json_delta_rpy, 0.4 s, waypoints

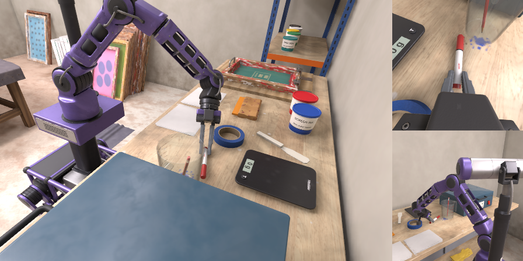R 577 -7 16, 22 -63 -75, -94 -34 1, 16. Camera 763 -552 493, -31 76 -57, 91 41 5

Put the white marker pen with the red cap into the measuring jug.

{"arm": {"position": {"x": 3.0, "y": 1.9, "z": 12.5}, "rotation": {"roll": 2.8, "pitch": 0.9, "yaw": -1.7}, "grip": 0.00}}
